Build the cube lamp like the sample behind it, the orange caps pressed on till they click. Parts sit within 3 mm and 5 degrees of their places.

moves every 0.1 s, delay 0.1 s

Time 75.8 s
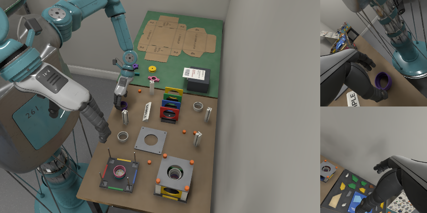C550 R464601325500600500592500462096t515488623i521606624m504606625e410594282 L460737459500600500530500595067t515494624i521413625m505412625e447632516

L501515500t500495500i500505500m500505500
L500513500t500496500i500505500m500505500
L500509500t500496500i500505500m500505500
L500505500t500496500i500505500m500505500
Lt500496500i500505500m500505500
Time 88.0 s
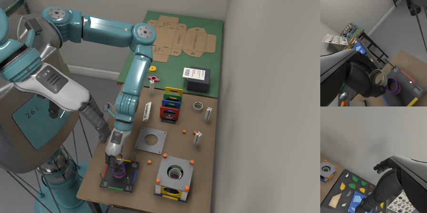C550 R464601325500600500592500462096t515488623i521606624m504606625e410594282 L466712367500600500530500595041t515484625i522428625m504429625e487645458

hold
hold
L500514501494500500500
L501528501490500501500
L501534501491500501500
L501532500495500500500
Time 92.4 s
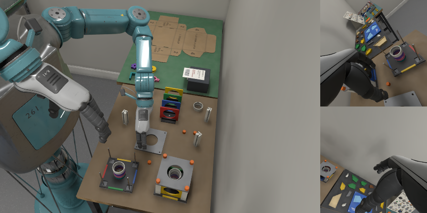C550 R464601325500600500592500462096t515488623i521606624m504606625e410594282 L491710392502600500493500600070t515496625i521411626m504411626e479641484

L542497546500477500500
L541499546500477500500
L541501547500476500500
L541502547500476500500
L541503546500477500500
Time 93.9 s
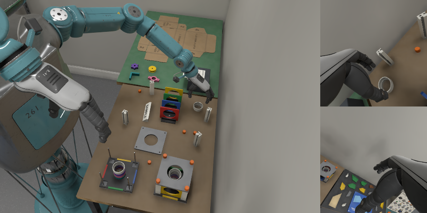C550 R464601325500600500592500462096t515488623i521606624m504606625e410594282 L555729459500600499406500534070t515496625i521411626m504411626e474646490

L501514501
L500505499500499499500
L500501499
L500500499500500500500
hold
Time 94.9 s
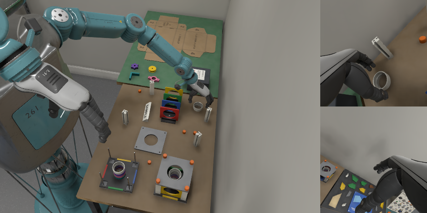C550 R464601325500600500592500462096t515488623i521606624m504606625e410594282 L556739460500600500405500530068t515495625i521412626m504413626e475652485

L500509500t500497500i500504500m500505500
L500505501t500497500i500504500m500505500
L500503500t500497500i500504500m500505500
Lt500497500i500505500m500505500
Lt500496500i500505500m500505500
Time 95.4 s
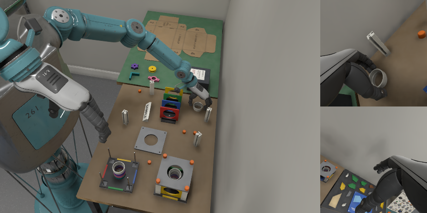C550 R464601325500600500592500462096t515488623i521606624m504606625e410594282 L556744460500600500404500530056t515491625i521418626m504421626e475656482

Lt500496500i500505500m500506500
Lt500496500i500506500m500506500
Lt500496500i501506500m500506500
Lt500500499i501506500m500501500
Li500506500
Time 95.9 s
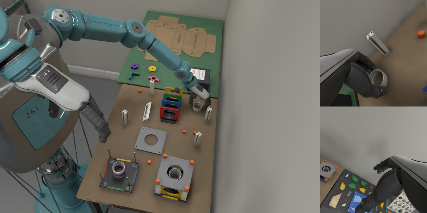C550 R464601325500600500592500462096t515488623i521606624m504606625e410594282 L556744460500600500405500530044t515487625i521427626m504428626e475656482

L500495500t500496499i500502499m500502499
L500486499t501491500i499503499m500504499e502486509
L496473495t501486499i500505498m500505498e500474518
L488460487m500505499
L478455477i500506499
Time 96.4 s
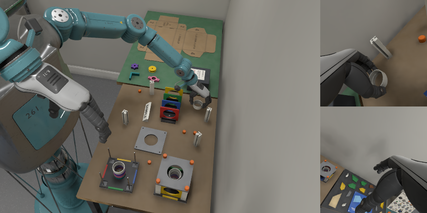C550 R464601325500600500592500462096t515488623i521606624m504606625e410594282 L555738459500600500405500530042t515486624i521429625m504429625e476650486

L470459467
L465467460t500489499
L462475456
L460481453
L459486452
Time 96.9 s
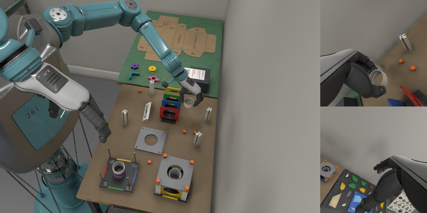C550 R464601325500600500592500462096t515488623i521606624m504606625e410594282 L539718442501600500404501530041t515485624i521429625m504429626e470640498

L458490452e507502492
L458492452
L458494452
L458497452
L458497451e518515469
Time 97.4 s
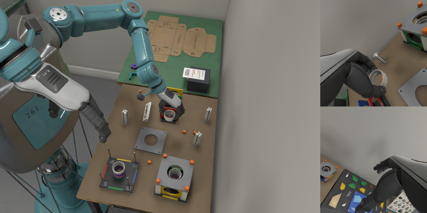C550 R464601325500600500592500462096t515488623i521606624m504606625e410594282 L515713417501600500404501530041t515485624i521429625m504429626e473642493

L458498451e519516463
L458498452e518518457
L458499452e516521451
L458499452e513521446
L458499452e508521442
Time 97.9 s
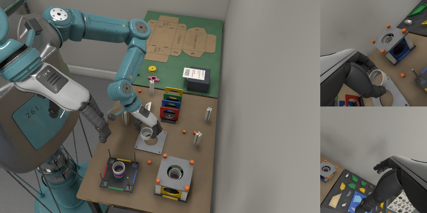C550 R464601325500600500592500462096t515488623i521606624m504606625e410594282 L492711392500600500404500530041t515485624i521429625m504429626e482652471

L459500454e502520441
L461501456e497518443
L469502464e494514453
L479504476
L488504487
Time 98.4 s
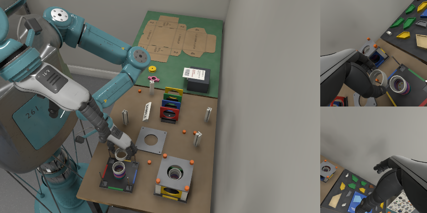C550 R464601325500600500592500462096t515488623i521606624m504606625e410594282 L470711369500600500404500529041t515485624i521429625m504429626e481662442

hold
hold
hold
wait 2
L501500500
hold
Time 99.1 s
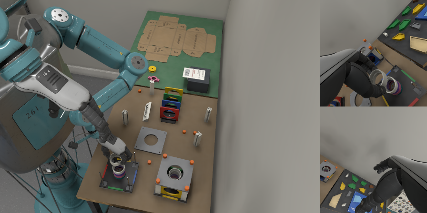C550 R464601325500600500592500462096t515488623i521606624m504606625e410594282 L467712366500600500405500530041t515485624i521429625m504429626e480664437

hold
hold
L500510500500500494500
L500520500501500489500
L499524500501500490500
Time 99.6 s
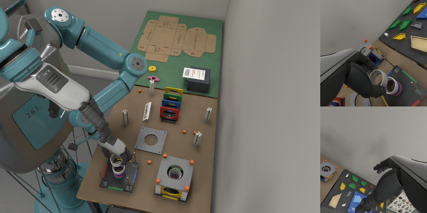C550 R464601325500600500592500462096t515488623i521606624m504606625e410594282 L467715366506600500405505530041t515485624i521429625m504429626e479664437

L499522499500500494500
L499517500e496505498
L499510500
L498504500
L497502501
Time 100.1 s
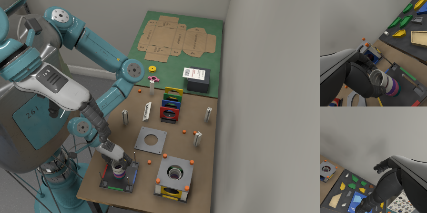C550 R464601325500600500592500462096t515488623i521606624m504606625e410594282 L467724366513599500405513530041t515485624i521429625m504429626e476668435

L498502501501500503500
L501503500501500505500
L504504499502500507500
L504504498502500508500
L503502499501500506500i499506499m501506498
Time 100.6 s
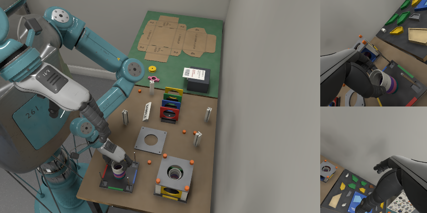C550 R464601325500600500592500462096t515488623i521606624m504606625e410594282 L467726366505600503405504530041t515485624i521429625m504429626e476669436

hold
L500500500
hold
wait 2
L500501500t500494499i500503499m500503499
Lt500499500i500501500m500501500
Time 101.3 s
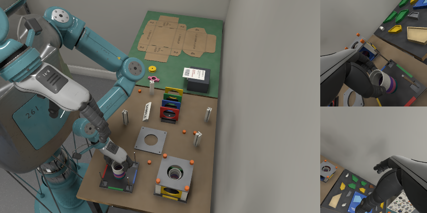C550 R464601325500600500592500462096t515488623i521606624m504606625e410594282 L467726366502600503405501530041t515486624i521429625m505430625e476668436

Lt500501500i500499500m500499500
Lt500501500i500498500m500498500
Lt500502500i500497500m500497500
Lt500503500i500497500m500497500
Lt500505500i500490500m500490500
Lt500502500
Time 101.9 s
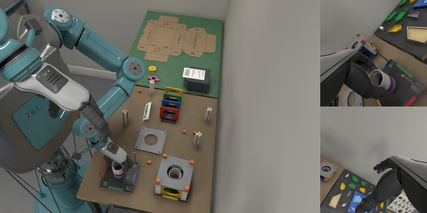C550 R464601325500600500592500462096t515488623i521606624m504606625e410594282 L467726366502600503405501530049t515490624i521425625m504426626e476668436

L500496500t500499500i500494500
L500489500
L500488500t500498500
hold
hold
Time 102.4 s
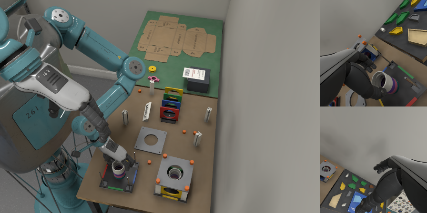C550 R464601325500600500592500462096t515488623i521606624m504606625e410594282 L467723366502600503405501530057t515489624i521418625m504417626e477667436

L501498501t500499500i500501500m500501500
L503492503t500495500i500505500m500506500
L508486507e508489507
L521482517500501500500t500495500i500505500e513482522
L535482528t500498500i500501500e513478539
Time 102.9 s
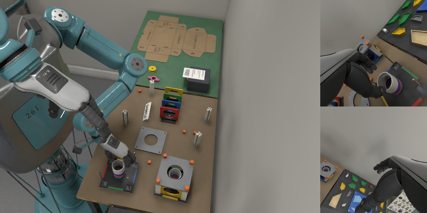C550 R464601325500600500592500462096t515488623i521606624m504606625e410594282 L470719368502600503405501530048t515485624i521422625m504423626e479665438

L544487536500501500500t500494499i500504499m500502499e510477550
L546492539500501501500t500501500i500501500e505477553
L547496539499501501500t500497500i500503500m500502500e500478552
L548499540499502500500t500501500i500499500m500499500e495480549
L548501540i500499500m500499500e492482544
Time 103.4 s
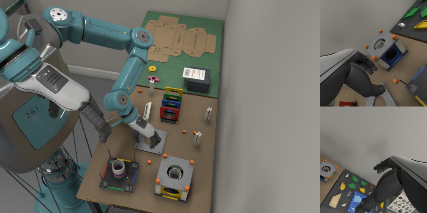C550 R464601325500600500592500462096t515488623i521606624m504606625e410594282 L495713387501600502405500532042t515482624i521426625m504425625e484653463

L549502540500502500500t500501500e490483537
L548503540e489485533
L548503540499502500500e490487526
L548504539e492489520
L548505540499502500500
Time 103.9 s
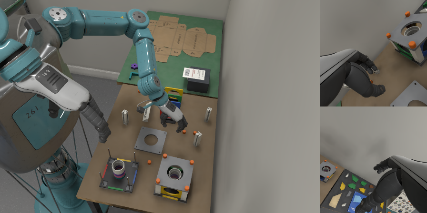C550 R464601325500600500592500462096t515488623i521606624m504606625e410594282 L522715407501600502407500536043t515483624i521424625m504424625e480645482

L548505540
L548505539499501500500
L547506539499501500500
L547506539500502500500
L545506538
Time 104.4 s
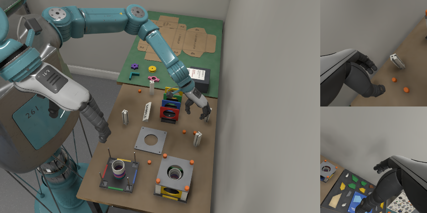C550 R464601325500600500592500462096t515488623i521606624m504606625e410594282 L548718428499600500408499538043t515483624i521424625m504424625e478642486

L540507534500501499500
L529508525
L518507515
L508505507e504502492
hold
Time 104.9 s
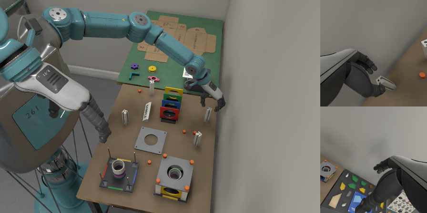C550 R464601325500600500592500462096t515488623i521606624m504606625e410594282 L564721440500600500408500539043t515483624i521424625m504424625e482645477

hold
hold
L500509501t500497500i500502500m500502500
L499517501500501500500t500495500i500505500m500505500
L499519500
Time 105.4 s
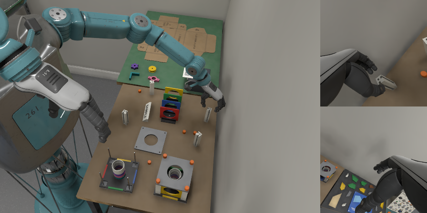C550 R464601325500600500592500462096t515488623i521606624m504606625e410594282 L565724441500600500408500539041t515481624i521425625m504425625e482646476

L500516499t500496500i500505500m500504500
L500511500t500497500i500505500m500504500
L500507500t500497500i500505500m500504500
Lt500497500i500505500m500504500
Lt500496500i500505500m500504500
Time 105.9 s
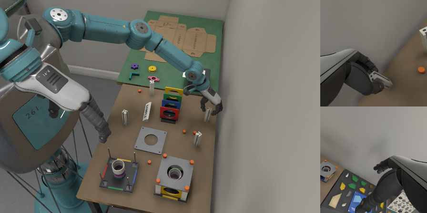C550 R464601325500600500592500462096t515488623i521606624m504606625e410594282 L565730441500600500408500540028t516476624i521434625m504432625e482651473

Li500505500m500504500
Lt499496500i500505500m500504500
Lt499496500i500505500m500504500
Lt500496500i500503500m500504500
L500499499t500501500i500500499m500505500
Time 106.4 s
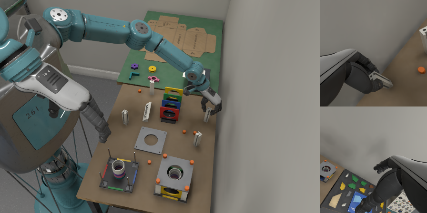C550 R464601325500600500592500462096t515488623i521606624m504606625e410594282 L565730441500600500408500540018t515472625i521440626m505438625e482651472

L497493497t501497499i500503499m499500500
L492486494t501492498i500505498m500500499
L480480484500498500500t501488497i500507498m500501499e494482524
L468477473t501488497i499508498m500503499e491483527
L460476467500497500500
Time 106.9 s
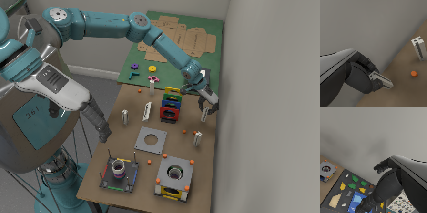C550 R464601325500600500592500462096t515488623i521606624m504606625e410594282 L558724436500600500408500539016t515471624i522440625m504439625e481646478

L457476463499496500500
L455478462499496501500
L454479461500495501500
L453480461500495501500
L454480461500495500500e506498491
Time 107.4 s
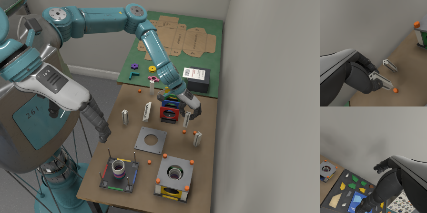C550 R464601325500600500592500462096t515488623i521606624m504606625e410594282 L534712417501600500405500532016t515471624i521441626m504439625e477642487

L454481461500495501500
L454481460500496501500
L454482461500496501500
L454483461500495500500e515505466
L453485461500495500500e516505459
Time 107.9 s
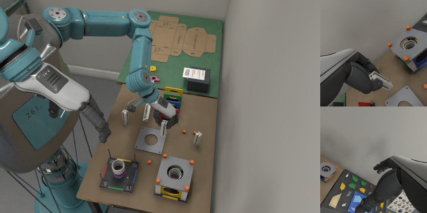C550 R464601325500600500592500462096t515488623i521606624m504606625e410594282 L508702397500600500403500523016t515471624i521441626m504439625e482643478

L453487461500496501500t500490497e516502452
L455491463500497501500e512504449
L460496466501498500500e507508450
L471504476e502510463
L484509486500499501500e499509479
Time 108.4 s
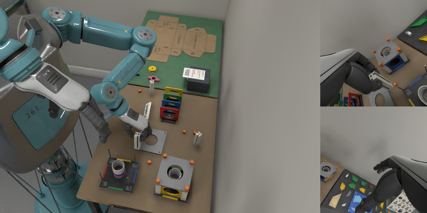C550 R464601325500600500592500462096t515488623i521606624m504606625e410594282 L484697379501600500402501517016t514471624i521441626m504439625e488646453

L493507494
hold
hold
hold
L501500500499496497500
L501501500499493495500
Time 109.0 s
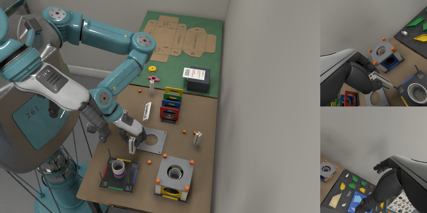C550 R464601325500600500592500462096t515488623i521606624m504606625e410594282 L481699376500600500401500517016t514471624i521441626m504439625e487648447

L500503500499495496500
L500503500
L500503501
L500504500
L500506500
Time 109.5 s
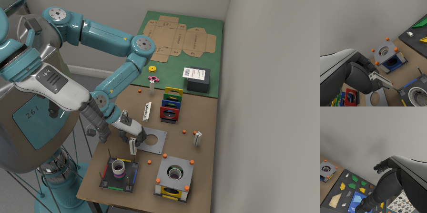C550 R464601325500600500592500462096t515488623i521606624m504606625e410594282 L482700376505600498401505510016t514471624i521441626m504439625e486650445

L500507500
hold
L500501500
Lt501490498m501504498
hold
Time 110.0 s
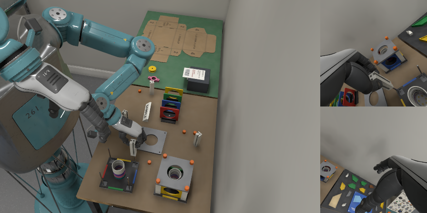C550 R464601325500600500592500462096t515488623i521606624m504606625e410594282 L482703377505600498401505510016t514471624i521441626m504439625e486651446

L500502500
L500513500500499500500
L501526500500497500500
L501536500500497500500e493516498
L500541500500498500500e493516497
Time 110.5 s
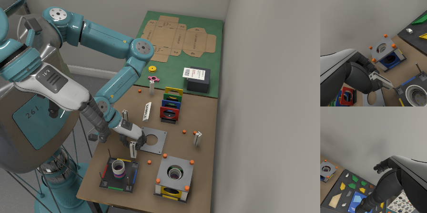C550 R464601325500600500592500462096t515488623i521606624m504606625e410594282 L482708376505600499400505508016t514471624i521441626m505439625e485655445

L500539500e492516497
L500532500500499500500e493514498
L500518500
L500507500500501500500
L500502500500505500500
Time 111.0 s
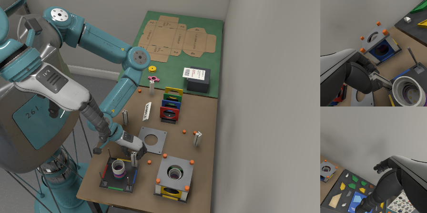C550 R464601325500600500592500462096t515488623i521606624m504606625e410594282 L482726376505600499400505505016t514471624i521441626m505439625e481662444

L500502501500508500500
L500502501500506500500
L500502500500501500500
L500502500500497500500t501489497m499502499
L500501500500494500500
